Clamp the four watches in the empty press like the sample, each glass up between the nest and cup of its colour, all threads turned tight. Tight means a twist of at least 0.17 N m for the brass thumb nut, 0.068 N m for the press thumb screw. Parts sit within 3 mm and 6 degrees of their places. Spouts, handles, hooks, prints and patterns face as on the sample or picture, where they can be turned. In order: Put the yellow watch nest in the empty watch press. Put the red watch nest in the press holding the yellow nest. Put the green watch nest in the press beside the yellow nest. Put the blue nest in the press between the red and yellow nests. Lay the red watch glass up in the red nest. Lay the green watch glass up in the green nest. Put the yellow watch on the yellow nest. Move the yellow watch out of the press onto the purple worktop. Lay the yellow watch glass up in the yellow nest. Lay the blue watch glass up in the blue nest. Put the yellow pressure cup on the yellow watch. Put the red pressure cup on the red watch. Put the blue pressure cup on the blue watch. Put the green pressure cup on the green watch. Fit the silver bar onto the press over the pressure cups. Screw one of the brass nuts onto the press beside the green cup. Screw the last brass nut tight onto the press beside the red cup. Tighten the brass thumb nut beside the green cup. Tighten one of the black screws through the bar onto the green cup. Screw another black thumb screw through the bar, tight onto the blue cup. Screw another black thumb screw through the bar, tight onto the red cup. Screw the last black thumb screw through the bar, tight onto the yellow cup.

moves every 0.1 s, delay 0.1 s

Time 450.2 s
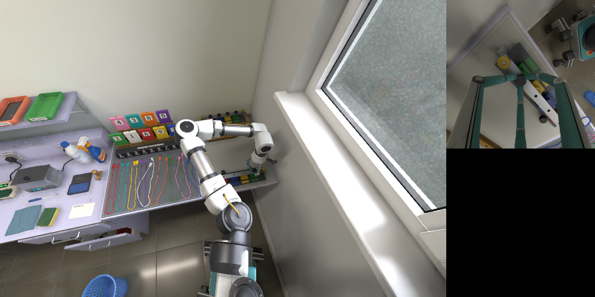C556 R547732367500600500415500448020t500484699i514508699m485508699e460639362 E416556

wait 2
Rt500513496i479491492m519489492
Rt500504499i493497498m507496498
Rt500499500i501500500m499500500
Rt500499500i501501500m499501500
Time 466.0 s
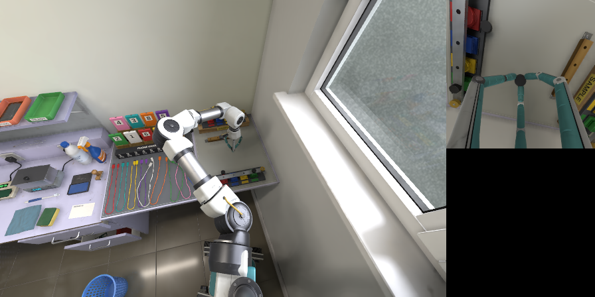C556 R515726397501600500482500598022t500483699i514508699m485510699e448617345 E416556

R501499422494427502500e502462476
R501499425494427503500e508461478
R501500431494429503500e512461480
R501501445495437503500
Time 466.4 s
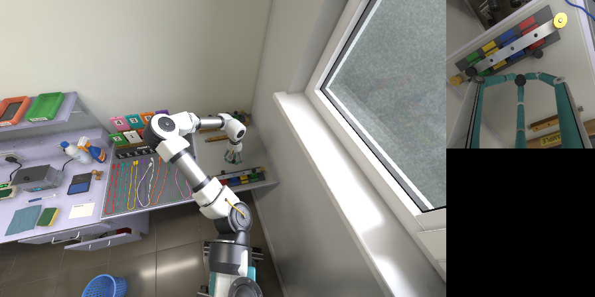C556 R515726373501600495418504557022t500483699i514508699m485510699e449603337 E416556

R501503460496448503500i489495496
R501505475497466502500
R501505487498481501500
Rt500506498i493496498m506495498
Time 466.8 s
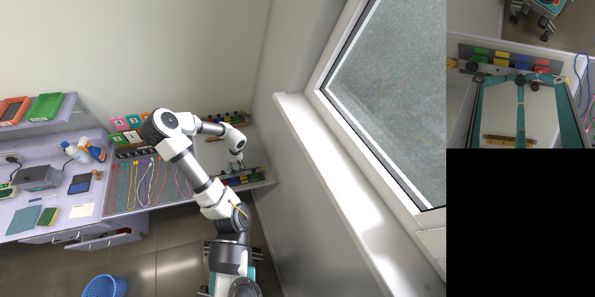C556 R515727361502600492400502507022t500483699i514509699m484510699e453597335 E416556

hold
hold
Ri493495498m507496498
hold
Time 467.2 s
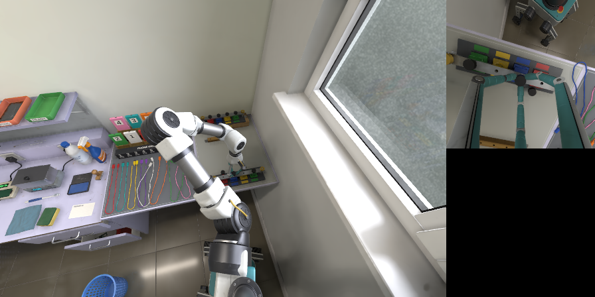C556 R515728360502600491400502503022t500483699i514509700m484509699e453597335 E416556

hold
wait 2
R501500500
hold
hold
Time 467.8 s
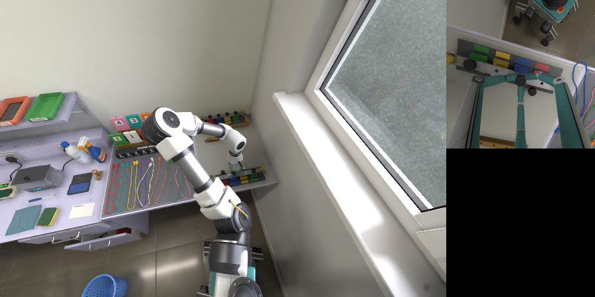C556 R515728360502600491400502503022t500483699i514509700m484510699e453597335 E416556

hold
hold
R500501499e498507501
R500504499e499508503
R500505499e499508504
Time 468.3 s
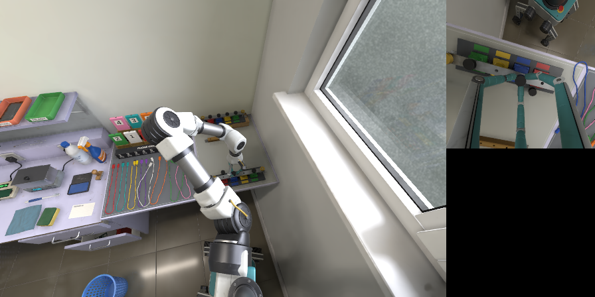C556 R516728360502600491400502503022t500483699i514509700m484510699e454597335 E416556

R500504499e501505505
R501503499e502505506
R501503499e501505506
Rt500505499m508496497e500505505
